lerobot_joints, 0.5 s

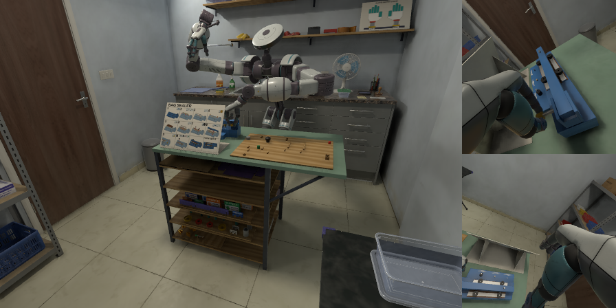R joints 128 48 -52 109 -102 112 -127, 649 -221 1370, -1 0 -100, 100 0 -1, 119, tips 21 -14 152, 30 130 154, 6 130 155. L joints 112 49 -91 114 82 -48 1, 667 46 930, 3 -2 -100, -43 90 -3, 3, tips 22 -42 153, 24 -74 155, 9 -56 79. Torso joints 422. Base. Camera 1874 995 1395, -71 -57 -41, -61 79 -4
{"right_j1.pos": 128.2, "right_j2.pos": 48.4, "right_j3.pos": -51.8, "right_j4.pos": 109.5, "right_j5.pos": -101.7, "right_j6.pos": 111.5, "right_j7.pos": -127.0, "right_grip.pos": 100, "right_thumb_x.pos": 21.3, "right_thumb_y.pos": -13.6, "right_thumb_z.pos": 151.9, "right_index_x.pos": 30.0, "right_index_y.pos": 129.6, "right_index_z.pos": 153.6, "right_middle_x.pos": 5.7, "right_middle_y.pos": 130.3, "right_middle_z.pos": 154.5, "left_j1.pos": 111.7, "left_j2.pos": 49.0, "left_j3.pos": -90.9, "left_j4.pos": 114.1, "left_j5.pos": 81.7, "left_j6.pos": -47.7, "left_j7.pos": 0.9, "left_grip.pos": 2, "left_thumb_x.pos": 22.0, "left_thumb_y.pos": -41.8, "left_thumb_z.pos": 153.4, "left_index_x.pos": 23.9, "left_index_y.pos": -73.9, "left_index_z.pos": 154.7, "left_middle_x.pos": 9.0, "left_middle_y.pos": -56.0, "left_middle_z.pos": 78.9, "t1.pos": 421.8, "forward.pos": 0.0, "left.pos": 0.0, "turn_left.pos": 0.0}

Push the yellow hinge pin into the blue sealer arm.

{"right_j1.pos": 128.2, "right_j2.pos": 48.4, "right_j3.pos": -51.8, "right_j4.pos": 109.5, "right_j5.pos": -101.7, "right_j6.pos": 111.5, "right_j7.pos": -127.1, "right_grip.pos": 100, "right_thumb_x.pos": 21.2, "right_thumb_y.pos": -13.5, "right_thumb_z.pos": 151.9, "right_index_x.pos": 30.0, "right_index_y.pos": 129.5, "right_index_z.pos": 153.6, "right_middle_x.pos": 5.7, "right_middle_y.pos": 130.2, "right_middle_z.pos": 154.5, "left_j1.pos": 111.6, "left_j2.pos": 49.1, "left_j3.pos": -90.9, "left_j4.pos": 115.5, "left_j5.pos": 80.5, "left_j6.pos": -47.9, "left_j7.pos": 2.6, "left_grip.pos": 0, "left_thumb_x.pos": 23.9, "left_thumb_y.pos": -55.9, "left_thumb_z.pos": 149.3, "left_index_x.pos": 25.9, "left_index_y.pos": -61.0, "left_index_z.pos": 150.6, "left_middle_x.pos": 9.0, "left_middle_y.pos": -56.1, "left_middle_z.pos": 79.0, "t1.pos": 421.8, "forward.pos": 0.0, "left.pos": -0.1, "turn_left.pos": 0.0}
